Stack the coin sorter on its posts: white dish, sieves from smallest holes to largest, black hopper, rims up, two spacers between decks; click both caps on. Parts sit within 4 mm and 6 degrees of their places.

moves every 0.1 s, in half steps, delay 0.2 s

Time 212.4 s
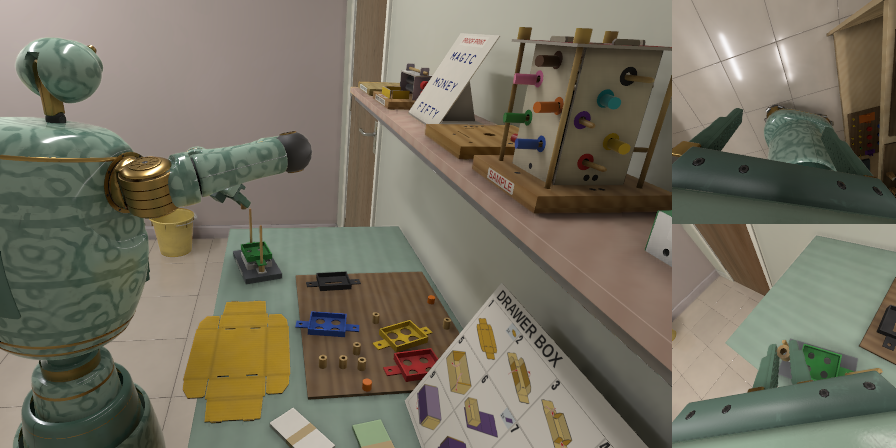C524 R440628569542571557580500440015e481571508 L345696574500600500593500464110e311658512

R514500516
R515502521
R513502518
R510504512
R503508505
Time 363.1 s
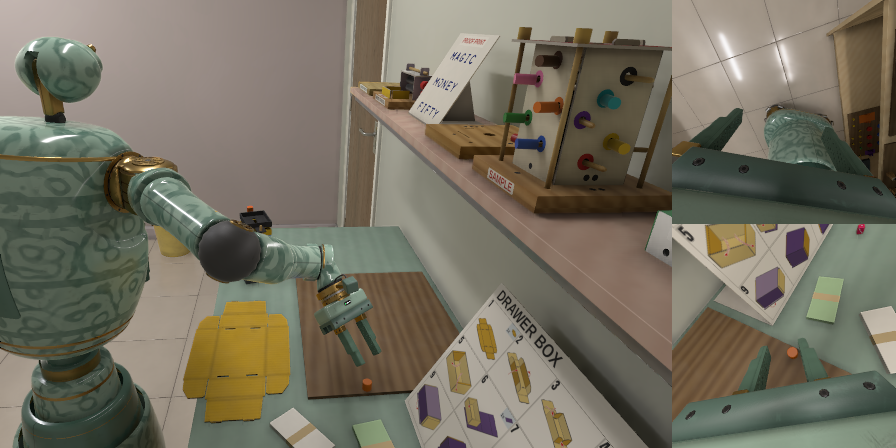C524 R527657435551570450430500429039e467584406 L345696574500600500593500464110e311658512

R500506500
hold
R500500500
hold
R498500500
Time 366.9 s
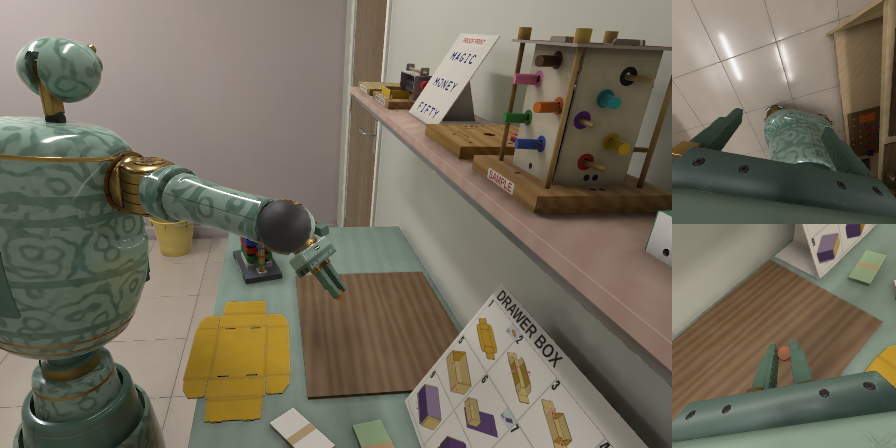C524 R511645482563571468455500410017e485582429 L345696574500600500593500464110e311658512

R457474592500480500500
R452474590500478500500e521490586
R446472587500478500500e513482595
R439472581500480500500
R429474576500480500500
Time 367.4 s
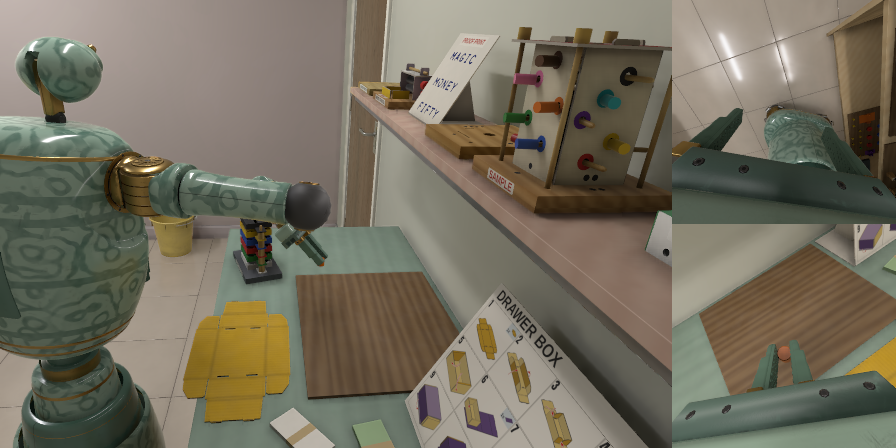C524 R499638508569570482474500403017e493582453 L345696574500600500593500464110e311658512

R424474569500478500500
R419474564500478502500e485456599
R414474555500480502500e474446601
R409474551502480502500
R409478549500480502500
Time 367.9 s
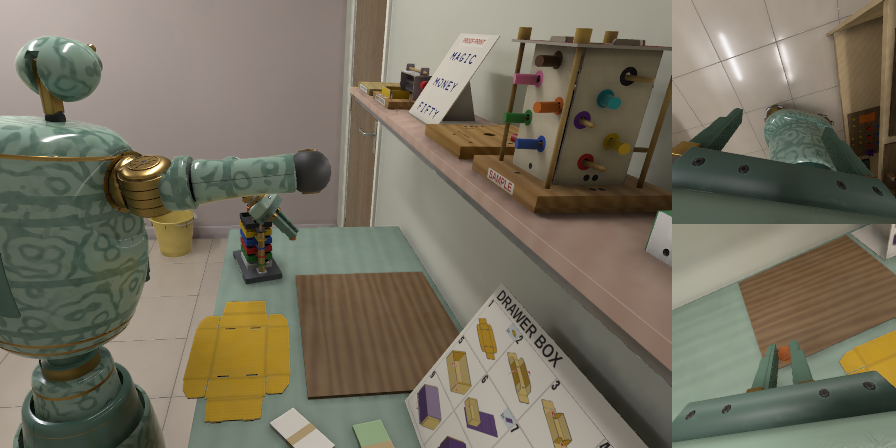C524 R481631526571570494492500400017e492573480 L345696574500600500593500464110e310658513

R412480545500482500500
R421488538500484500500e449460579
R437496531500486502500e455474558
R460506520502490502500
R478512511
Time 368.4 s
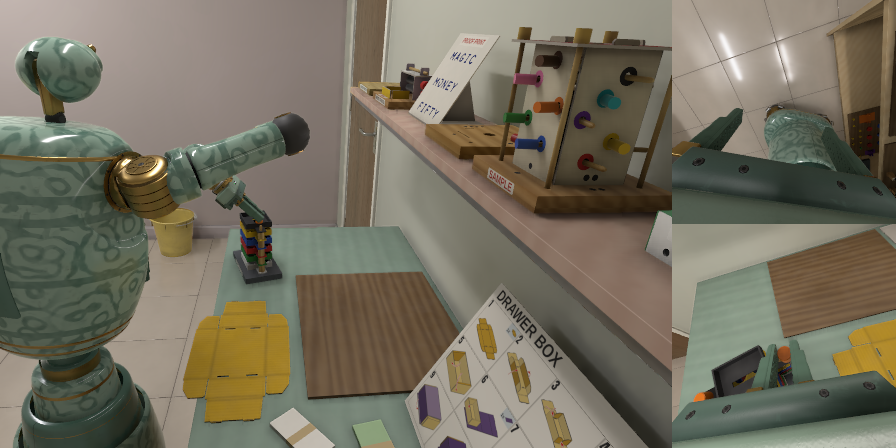C524 R456626540571570508511499401017e479560507 L345696574500600500593500464110e311658512

R491512505
hold
hold
R500500498
hold
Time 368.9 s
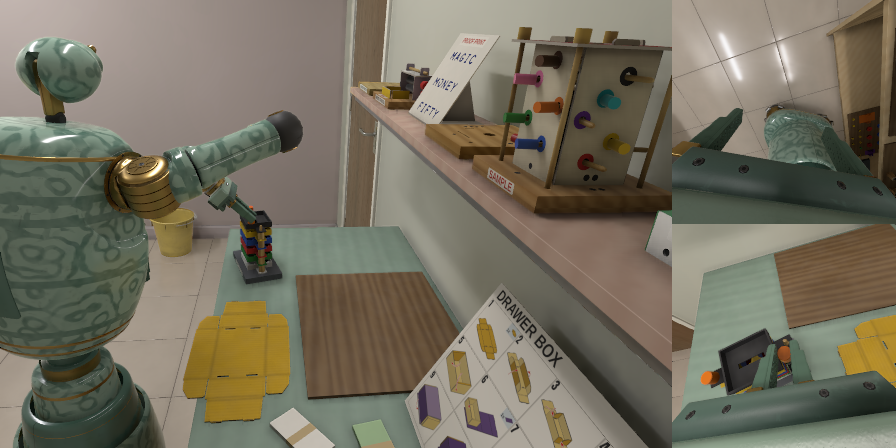C524 R451628542570570510515500401017e475560513 L345696574500600500593500464110e311658512

hold
R512500502
R522500503
R528500502
R528502502500498500500
R518506501
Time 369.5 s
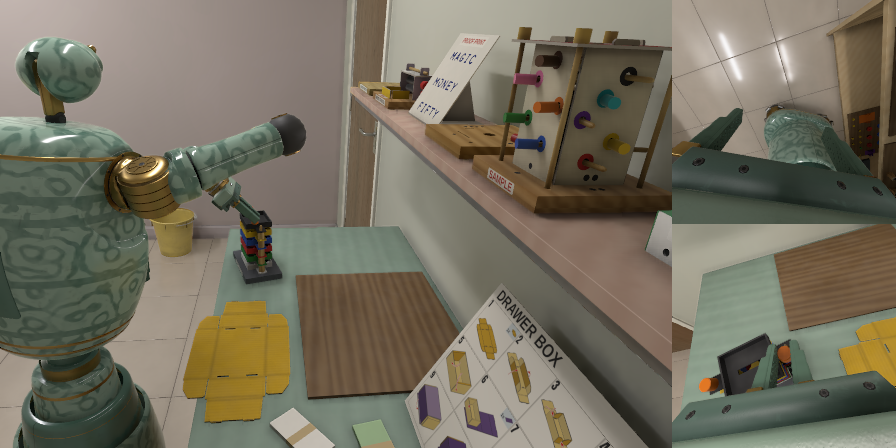C524 R454628543570571510514500401017e477561510 L345696574500600500593500464110e311658512

R506508501
R500512500
R500514500
R500514498
R500514500
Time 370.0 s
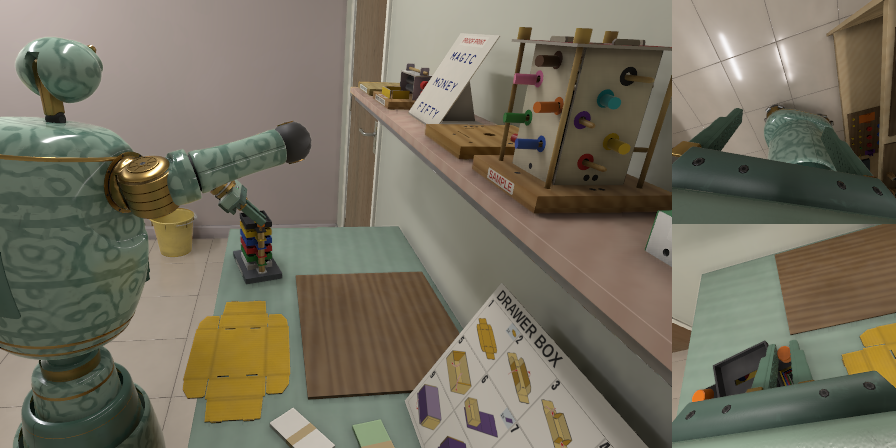C524 R458631543570571511515500401017e480565507 L345696574500600500593500464110e311658512

R500508500
hold
hold
R500510500
R500514500
R500518498e504522499
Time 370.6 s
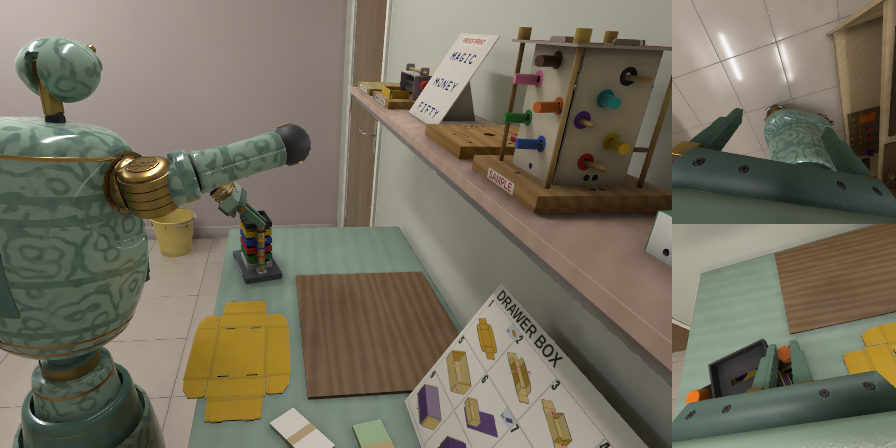C524 R458632543570570511515500401017e480566508 L345696573500600500593500464110e311658512

R500520498
R502520500
R502514500
hold
hold
R502508500
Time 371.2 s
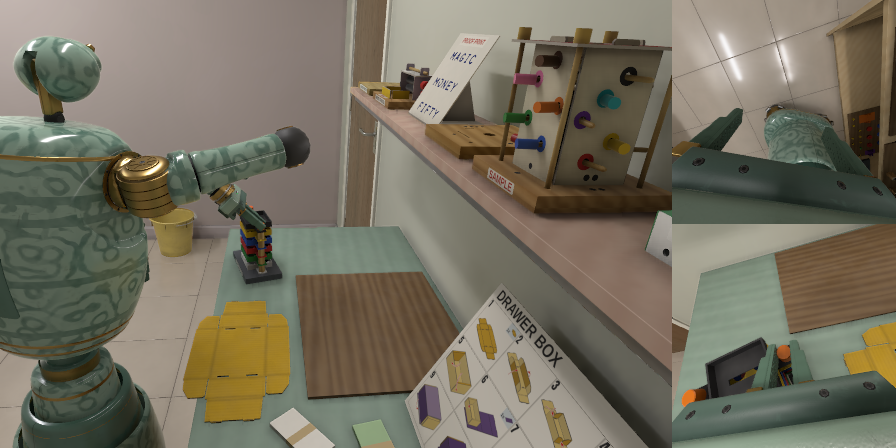C524 R458633543571570511515500401017e480568509 L345696573500600500593500464110e310658513

R502504500
R502500500
R502494500
hold
hold
hold
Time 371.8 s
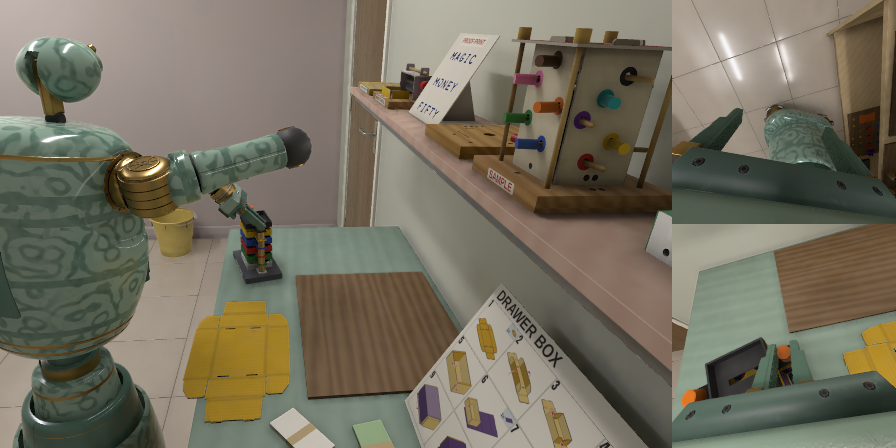C524 R458633543570571511515500401017e481568508 L345696574500600500593500464110e311658512

R500496500500500500510
R500498498500500500504
R500500498
hold
hold
hold
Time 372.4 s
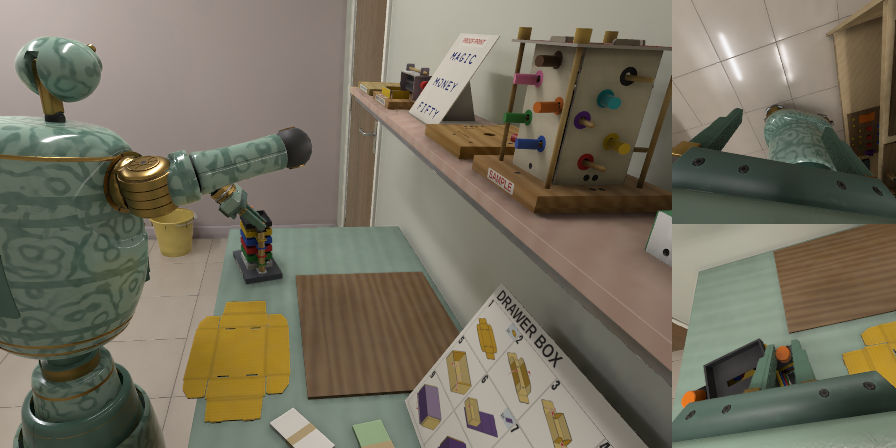C524 R458633543570571511515500401021e481568507 L345696574500600500593500464110e311658512

hold
hold
R490488498
R478472497500500500507
R462456494
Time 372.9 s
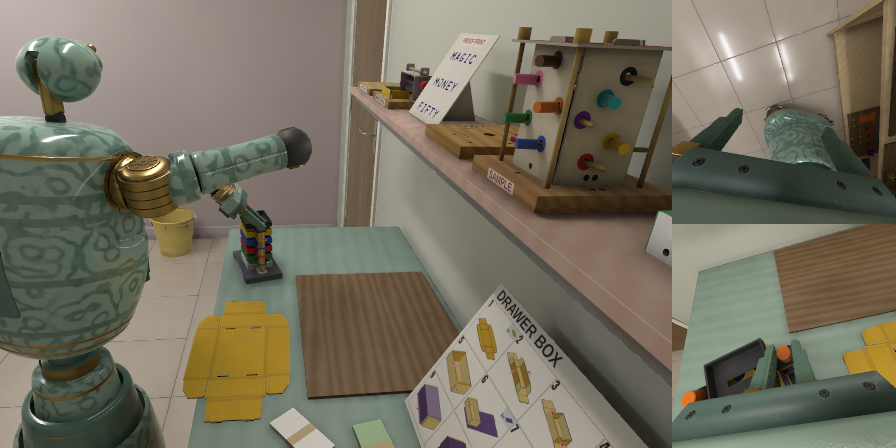C524 R458633543570571511515500401021e481568508 L345696574500600500593500464110e310658513

R447448492500500500537
R427452489
R413458484500502500533e421438550
R417466485
R429474489498500500510
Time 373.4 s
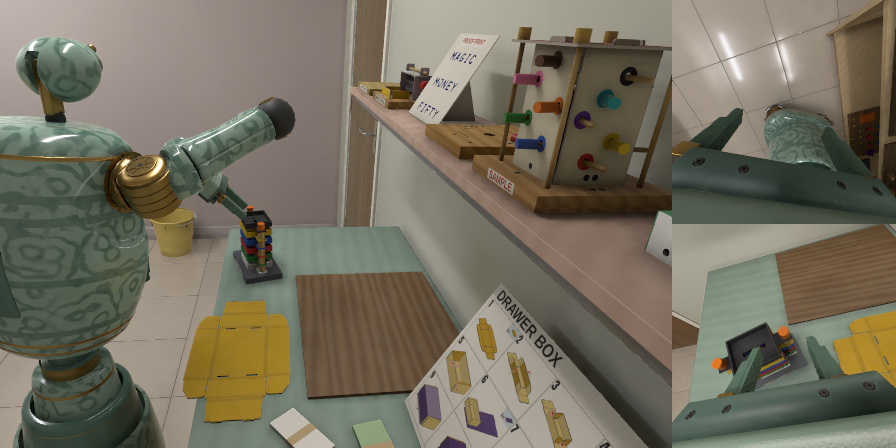C524 R446623541570571511516500401062e470553515 L345696574500600500593500464110e310658513

R449484492
R466490495
R484494498
hold
hold
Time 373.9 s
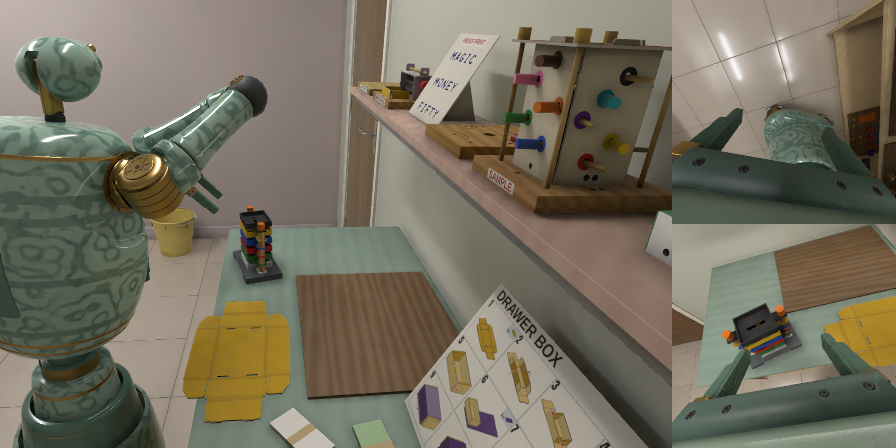C524 R429616538570570510515499401099e454543523 L345696574500600500593500464110e310658513

hold
hold
hold
hold
hold
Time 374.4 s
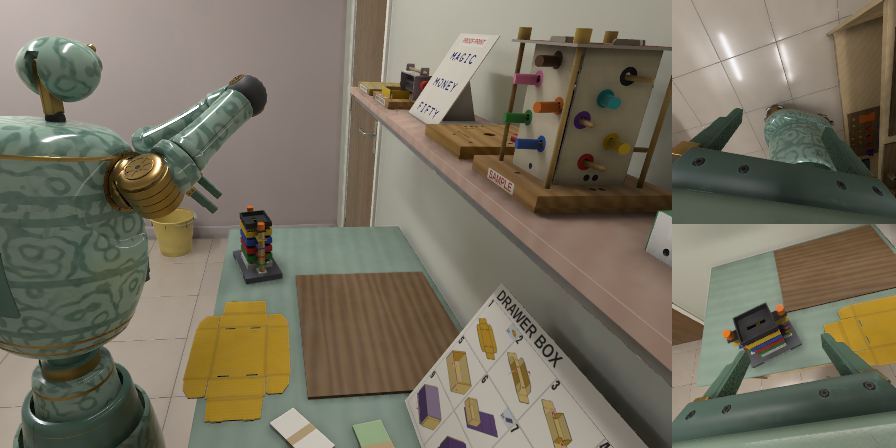C524 R428616538570571510515499401099e453543523 L345696574500600500593500464110e310658513

hold
hold
hold
hold
hold
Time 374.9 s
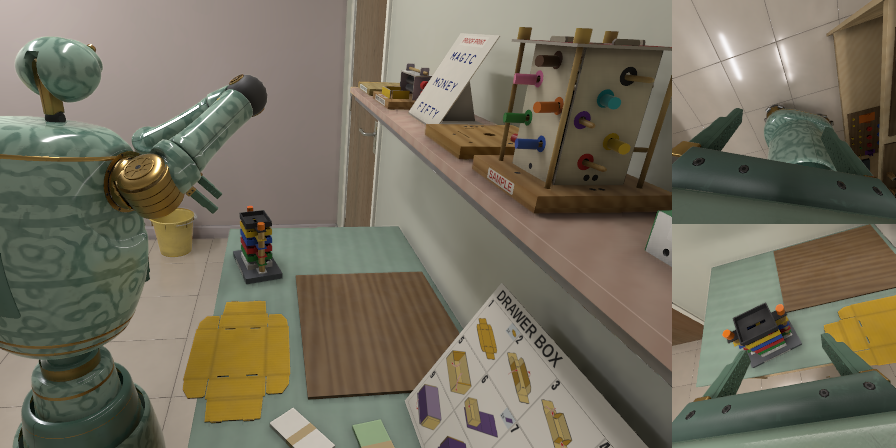C524 R428616538570571510515499401099e453543523 L345696574500600500593500464110e310658513

done
